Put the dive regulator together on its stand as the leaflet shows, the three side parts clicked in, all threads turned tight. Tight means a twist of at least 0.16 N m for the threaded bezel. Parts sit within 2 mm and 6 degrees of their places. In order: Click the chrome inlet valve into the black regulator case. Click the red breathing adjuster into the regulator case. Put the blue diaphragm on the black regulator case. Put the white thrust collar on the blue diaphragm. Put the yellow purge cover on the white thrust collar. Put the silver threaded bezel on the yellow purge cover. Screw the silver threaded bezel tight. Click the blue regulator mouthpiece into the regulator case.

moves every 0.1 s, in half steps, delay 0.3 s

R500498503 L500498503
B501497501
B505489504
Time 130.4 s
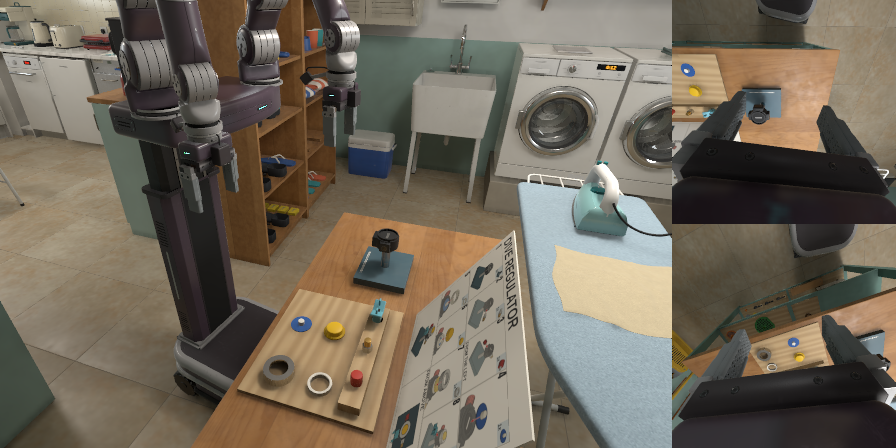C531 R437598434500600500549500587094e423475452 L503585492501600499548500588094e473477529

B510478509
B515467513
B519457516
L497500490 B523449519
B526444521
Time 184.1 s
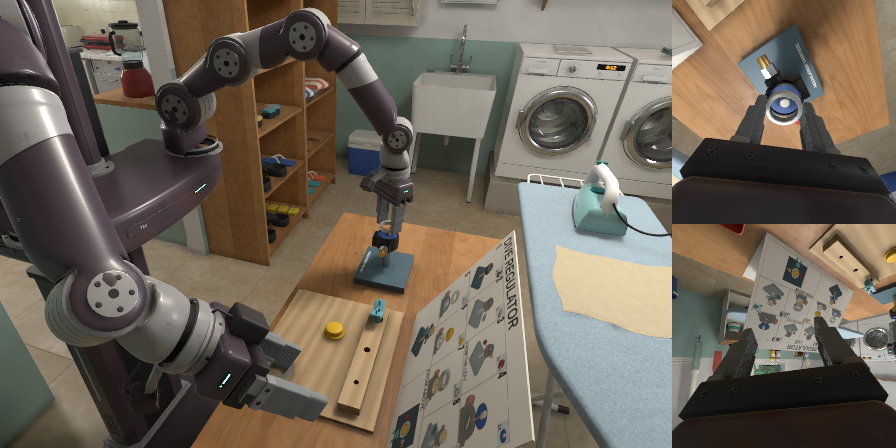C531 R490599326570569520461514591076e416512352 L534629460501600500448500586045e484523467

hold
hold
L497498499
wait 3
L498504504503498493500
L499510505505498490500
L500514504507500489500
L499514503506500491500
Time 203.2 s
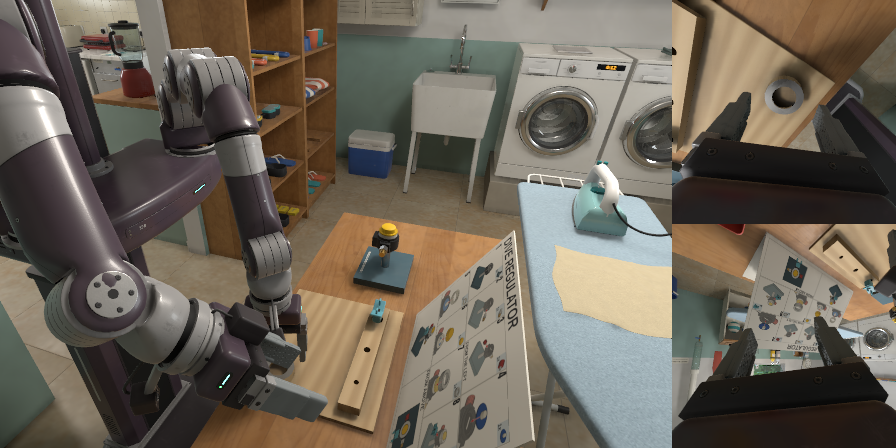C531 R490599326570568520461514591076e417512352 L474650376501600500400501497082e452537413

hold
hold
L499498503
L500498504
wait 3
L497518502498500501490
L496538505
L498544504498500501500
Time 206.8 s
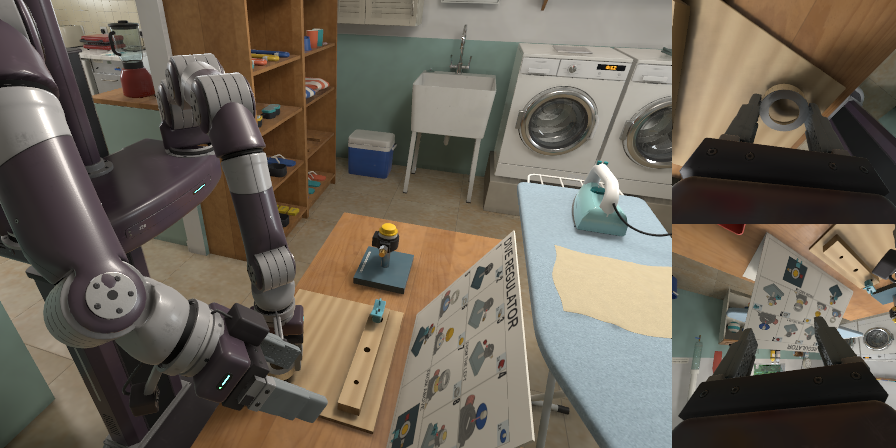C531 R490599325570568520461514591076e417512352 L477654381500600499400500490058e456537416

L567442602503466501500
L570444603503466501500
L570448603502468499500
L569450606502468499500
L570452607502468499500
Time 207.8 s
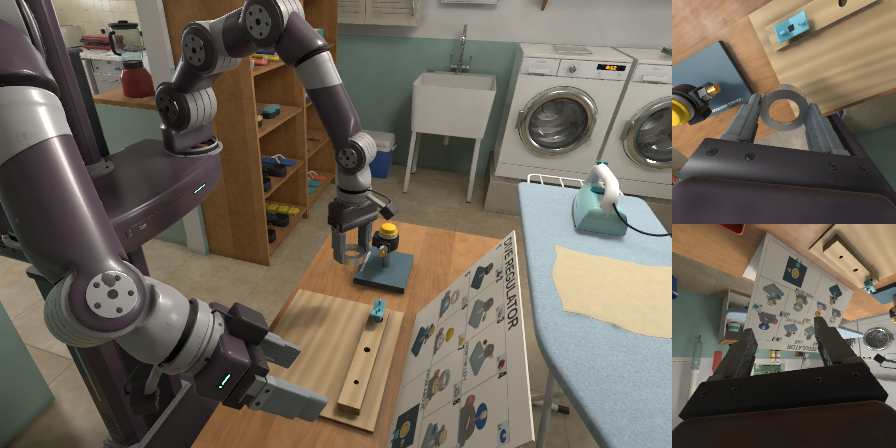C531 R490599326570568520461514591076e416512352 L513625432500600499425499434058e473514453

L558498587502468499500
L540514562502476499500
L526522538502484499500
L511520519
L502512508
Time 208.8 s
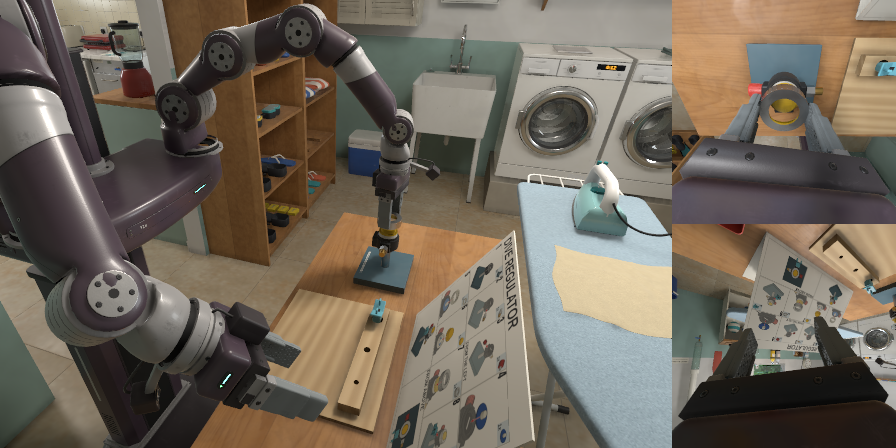C531 R490599326570569520461514591076e416512352 L534625460501600499452500412058e483521468

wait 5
L497498499
hold
L497498499
hold
hold
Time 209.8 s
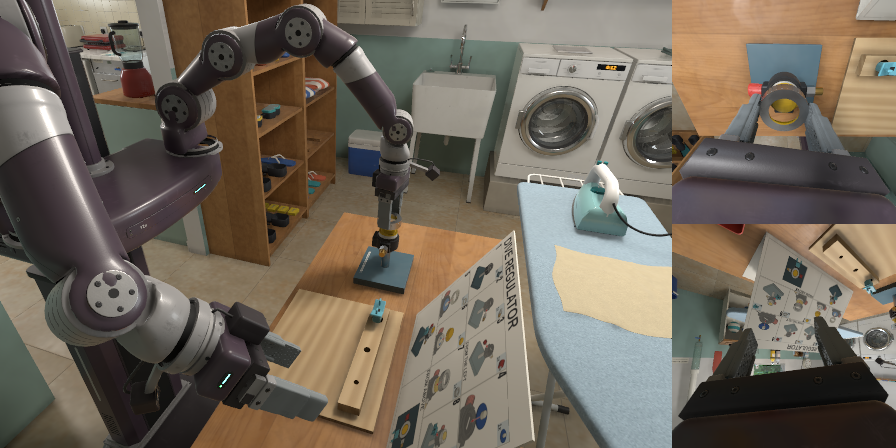C531 R490599326570569520461514591076e416512352 L534625460501600499452500412058e483521468

L498510501
L498522501502500499500
L499526503
L498520501
L498514501
L497512502499500498500
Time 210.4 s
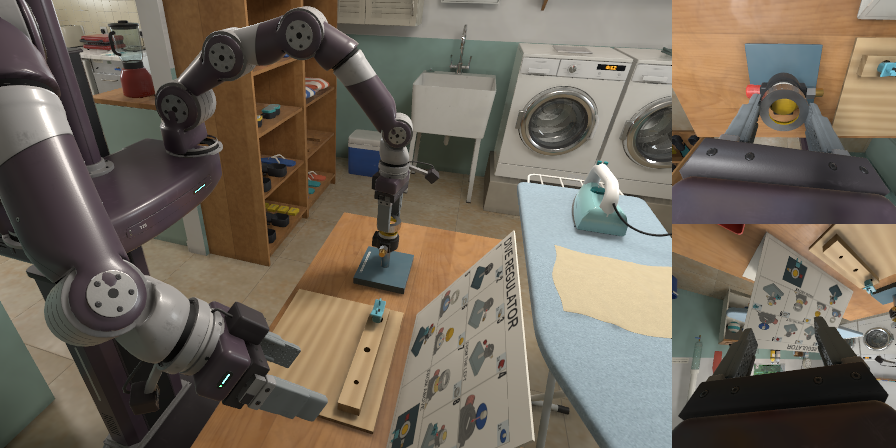C531 R490599326570569520461514591076e416512352 L534629460501600500452500412058e484524467

L497508502
L498506501
hold
L498502501
hold
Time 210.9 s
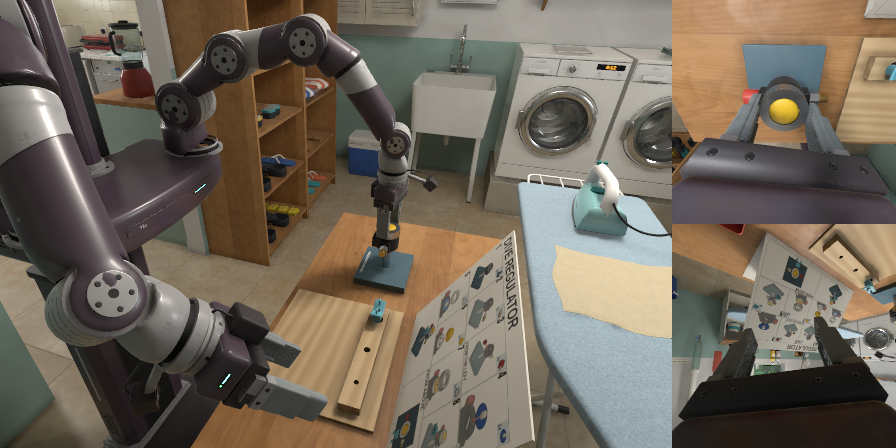C531 R490599326570569520461514591076e416512352 L534632460501600500452500412058e485526467

hold
L498502501500544500500
L498502501500588500500
L498502501502606499500
L498502501502608499500
L498502501502608499500
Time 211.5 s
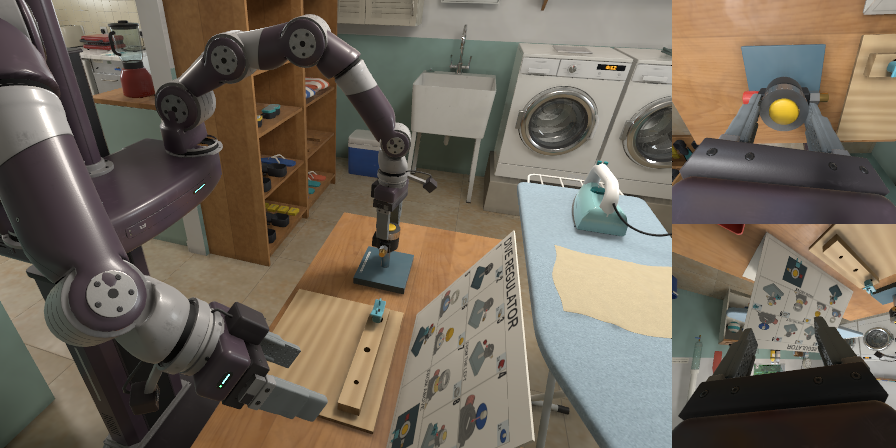C531 R490599326570569520461514591076e417512352 L534632460501600500434501424058e485526467

L498502501502608499500
L498502501502608499500
L498502501500608500500
L498502501500608500500
L498502501500608500500
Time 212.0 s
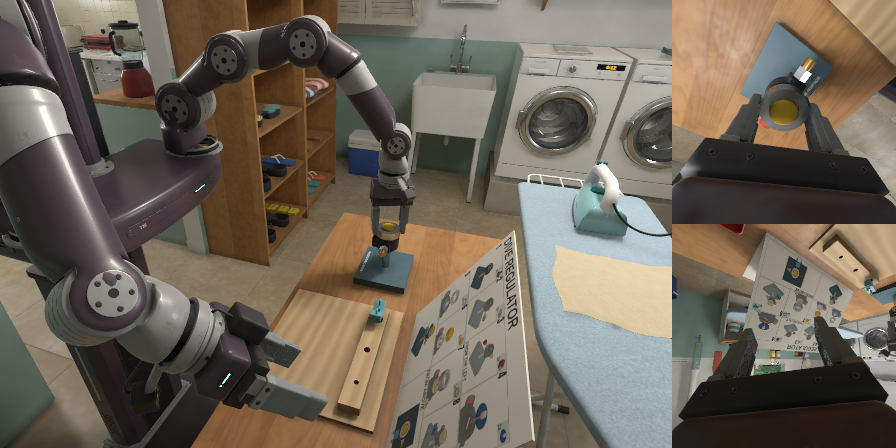C531 R490599326570569520461514591076e416512352 L534633460501600500401501513058e485526467

L498502501500610500500
L498502501500610500500
L498502501500608500500
L498502501500608500500
L498502501500608500500
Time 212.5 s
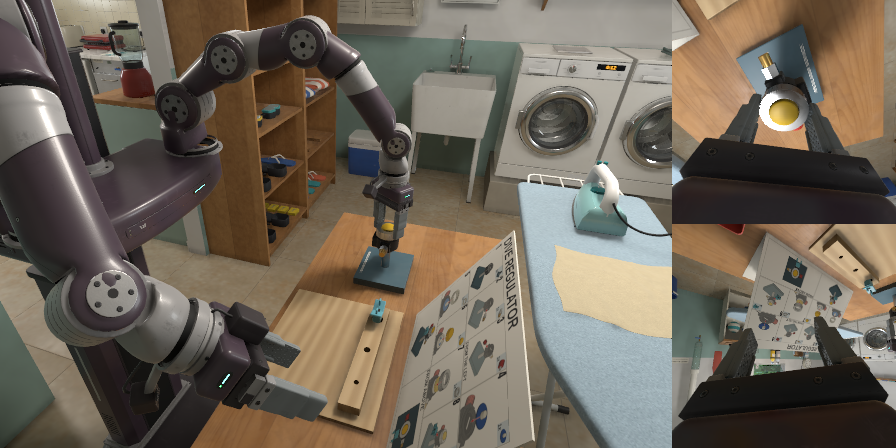C531 R490599326570569520461514591076e416512352 L534633460501600500457501590058e485526467

L498502501500608500500
L498502501500608500500
L498502501502608499500
L498502501502608499500
L498502501500608500500
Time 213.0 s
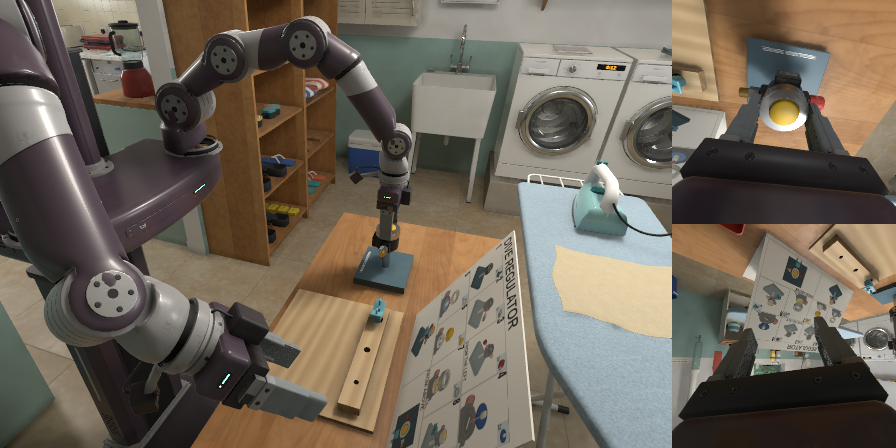C531 R490599326570568520461514591076e416512352 L534633460501600500552500586058e485527467

L498502501502610499500
L498502501502610499500
L498502501500608500500
L498502501499608498500
L498502501499608498500
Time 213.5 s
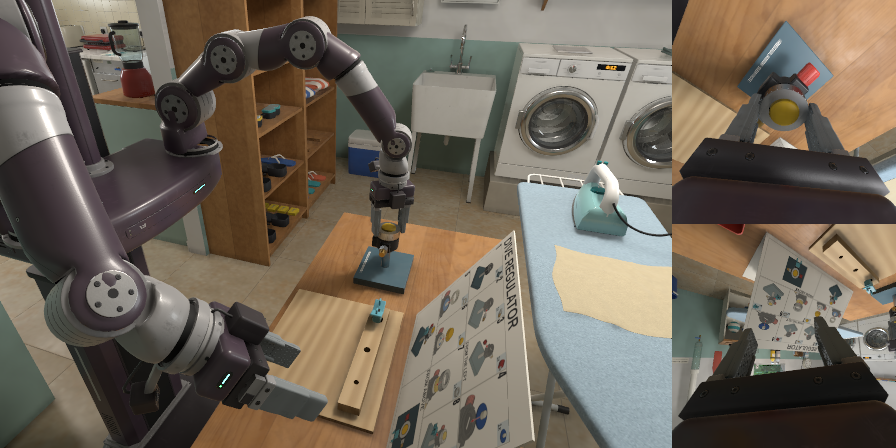C531 R490599326570569520461514591076e416512352 L534633460501600500600499503058e485527467

L498502501500608500500
L498502501500608500500
L498502501499604498500
L498502501499580498500
L498502501500550500500
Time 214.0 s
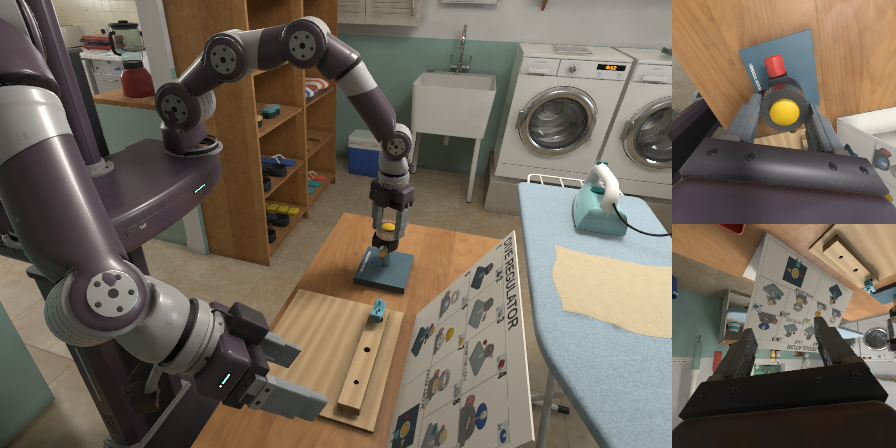C531 R490599326570569520461514591076e417512352 L534633460501600500557500418058e485527467

L498502501500526500500
hold
hold
L498502501500500500511
hold
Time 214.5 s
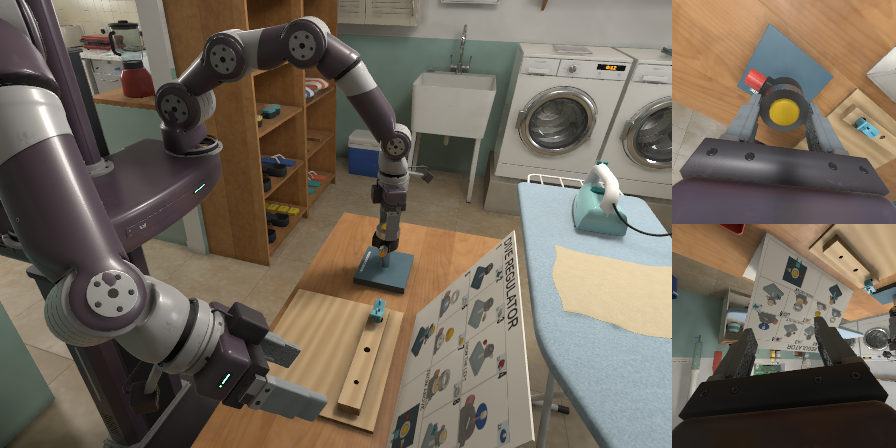C531 R490599326570568520461514591076e417512352 L534633460501600500508500400058e485527467

hold
hold
L497498502499492498500
L498498501499454498500
L500498500500414500500
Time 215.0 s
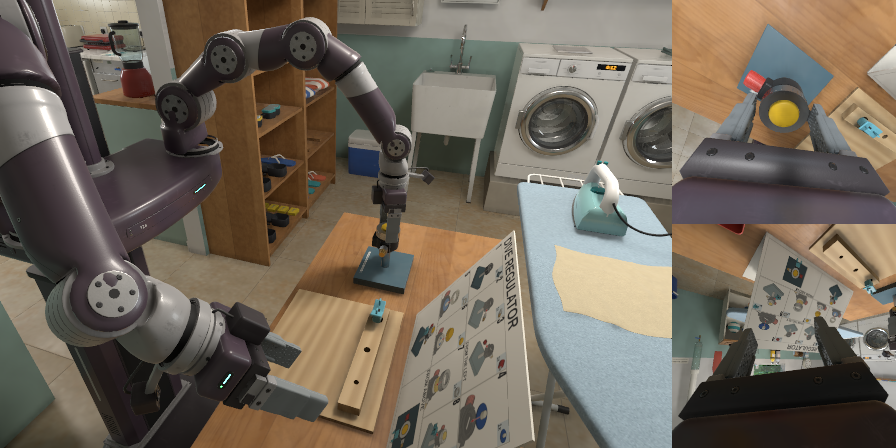C531 R490599326570569520461514591076e416512352 L534633460501600500508500400069e485527467

L500498500500394500500
L498498501500390500500
L498498501500390500500
L498498501500392500500
L498498501500392500500
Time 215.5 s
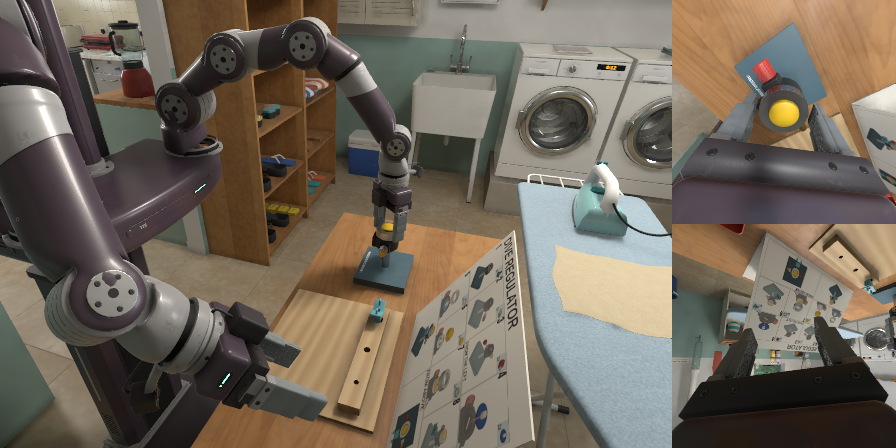C531 R490599326570569520461514591076e416512352 L534633460501600500565499424069e485527467

L498498501498390501500
L498498501498390501500
L498498501500390500500
L498498501500390500500
L498498501500392500500
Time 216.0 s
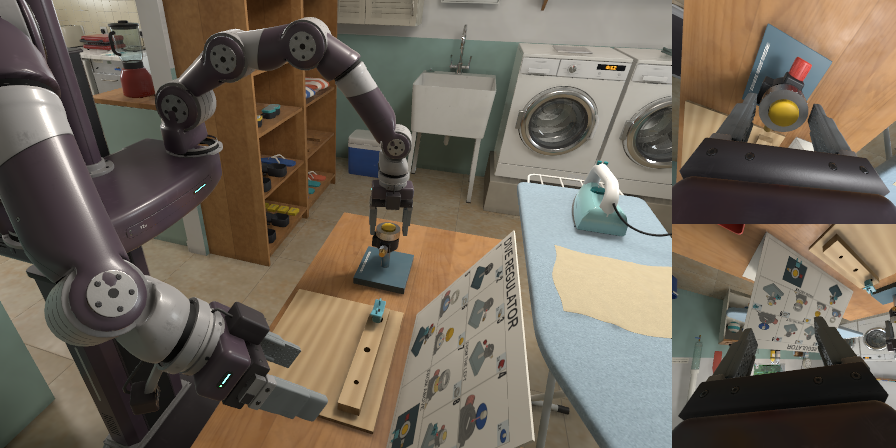C531 R490599326570569520461514591076e416512352 L534633460501600500599499516069e485527467

L498498501500392500500
L498498501500390500500
L498498501499390498500
L497498502499390498500
L497498502498390501500
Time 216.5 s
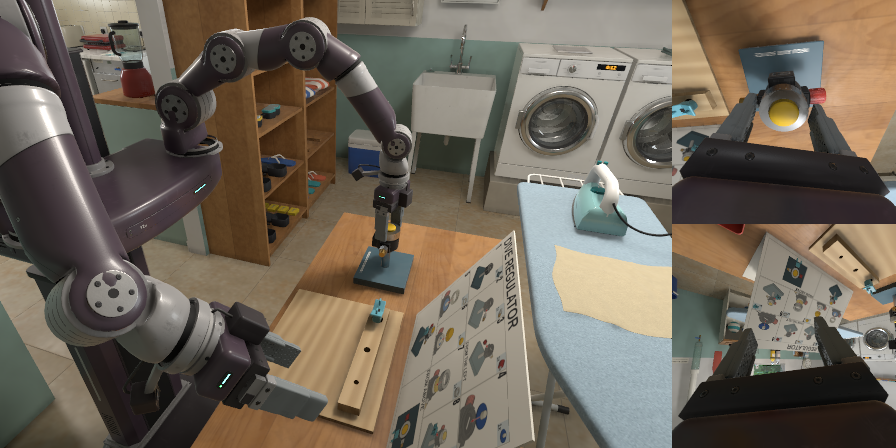C531 R490599326570569520461514591076e416512352 L534633460501600500539500592069e485527467

L498498501498392501500
L498498501500392500500
L498498501500390500500
L498498501499390498500
L498498501499390498500
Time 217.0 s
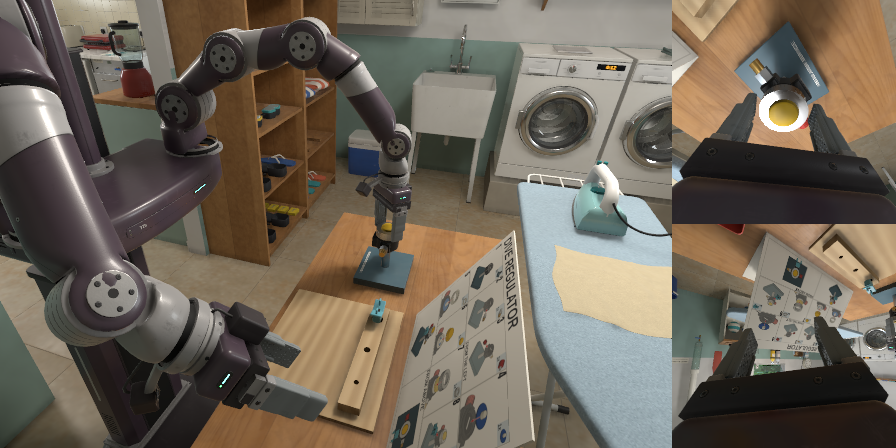C531 R490599326570569520461514591076e416512352 L534633460501600500442501581069e484527467

L498496501500392500500
L498496501500392500500
L498498501500390500500
L498498501499390498500
L498498501499392498500
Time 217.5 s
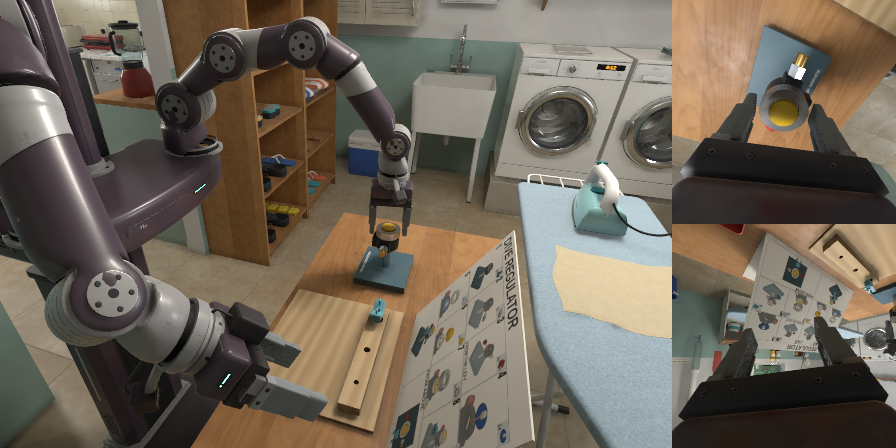C531 R490599326570569520461514591076e416512352 L534633460501600500400501493069e484527467

L498498501500396500500
L498498501500424500500
L497498499500456500500
L497498499500482500500
hold
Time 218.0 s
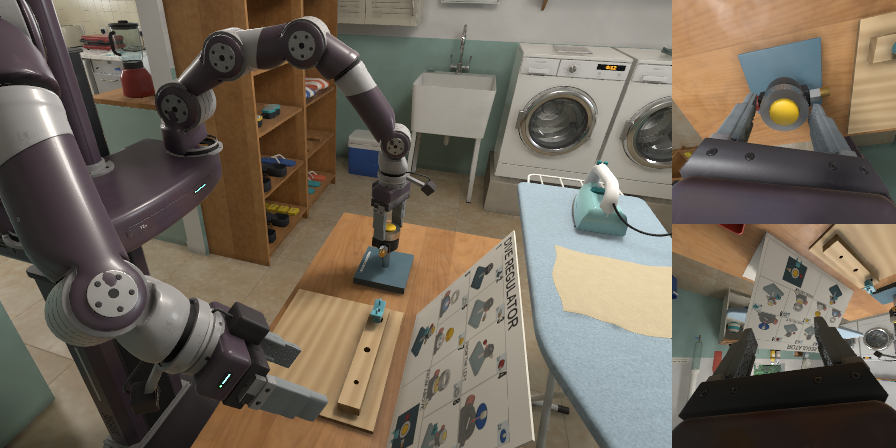C531 R490599326570569520461514591076e416512352 L534633460501600500450501414069e484527467

L498498501500500500500
hold
L499498503500500500460
L499500503500500500460
L498500501500500500460
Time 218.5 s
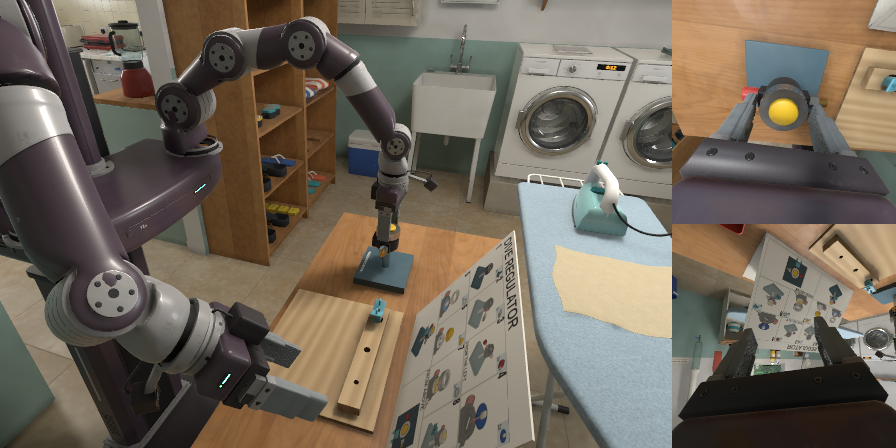C531 R490599326570569520461514591076e416512352 L534633460501600500461501408069e484527467

L498500501499500498490
L498500501500508500490
L498500501500546500490
L498500501500586500500
L498500501500606500500
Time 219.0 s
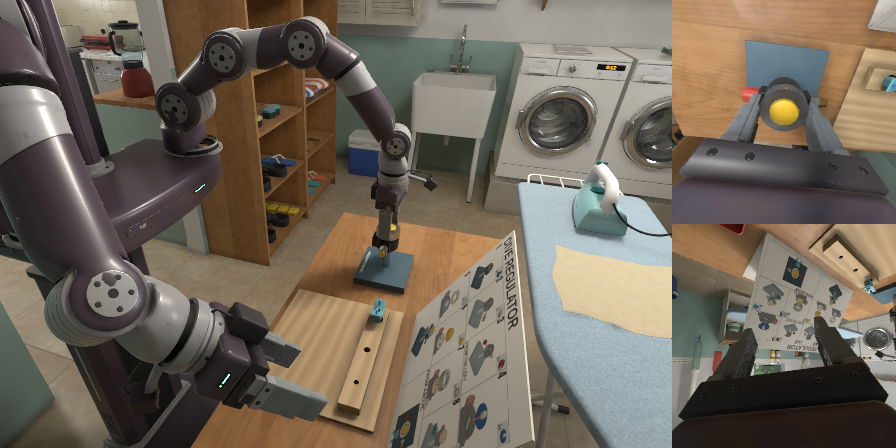C531 R490599326570569520461514591076e416512352 L534633460501600500459501409058e484527467

L498500501500608500500
L498500501500608500500
L498500501500610500500
L498500501500610500500
L498500501500608500500
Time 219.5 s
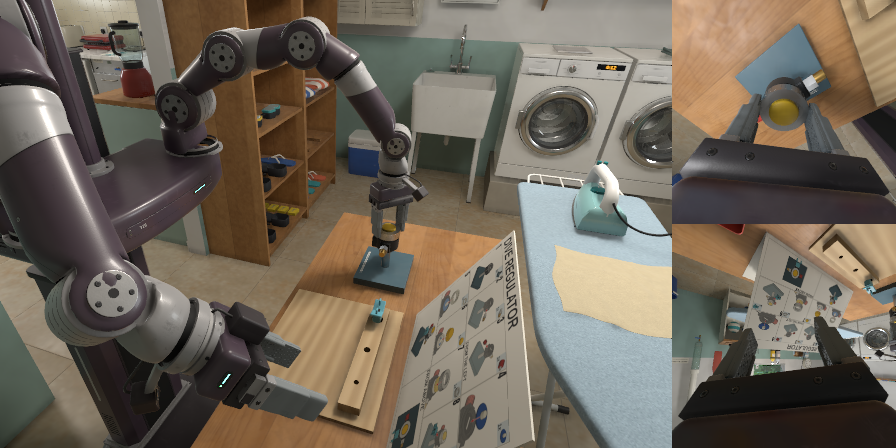C531 R490599326570569520461514591076e416512352 L534633460501600500403501476058e484527467

L498500501500608500500
L498500501500610500500
L498500501500610500500
L498500501502608499500
L498500501502608499500
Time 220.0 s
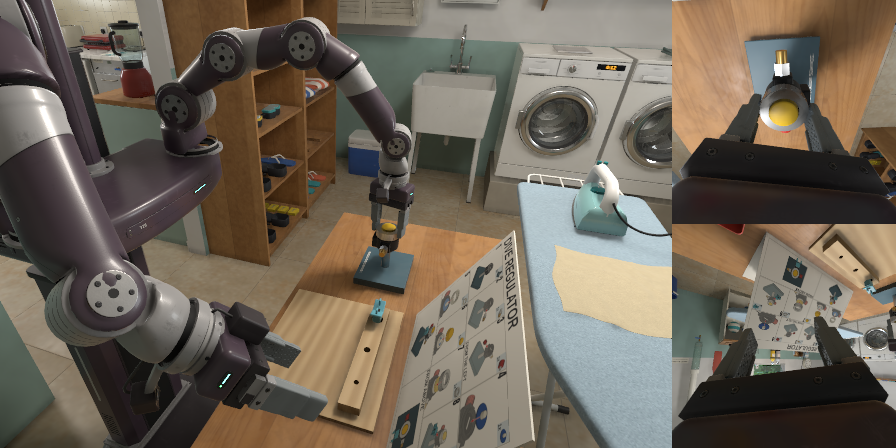C531 R490599326570569520461514591076e416512352 L534633460501600500428501570058e484527468

L498500501500610500500
L498500501500610500500
L498500501500608500500
L498500501500608500500
L498500501502610499500
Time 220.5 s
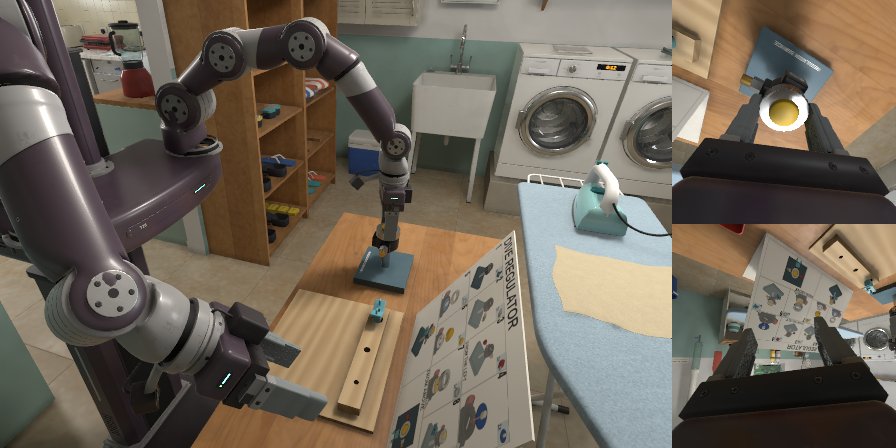C531 R490599326570569520461514591076e416512352 L534633460501600500521500598058e484527468

L498500501502610499500
L498500501502610499500
L498500501502608499500
L498500501502608499500
L498500501502610499500
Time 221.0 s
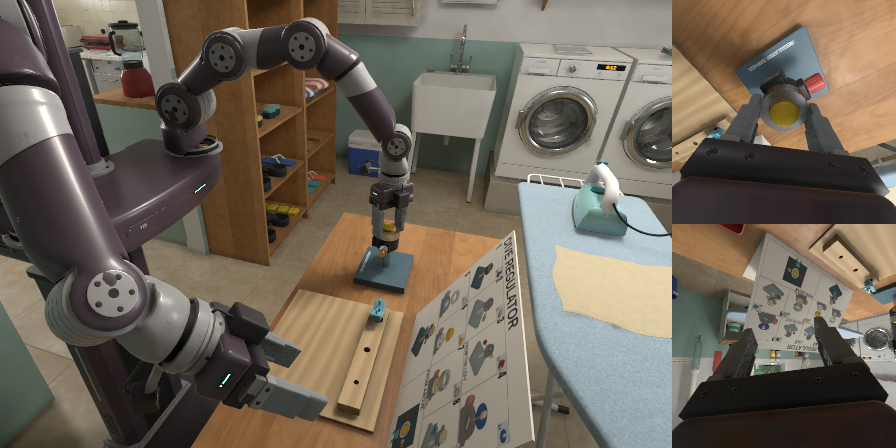C531 R490599326570569520461514591076e416512352 L534633460501600500594499534058e484527468

L498500501500610500500
L498500501500610500500
L498500501499608498500
L498500501499608498500
L498500501500604500500
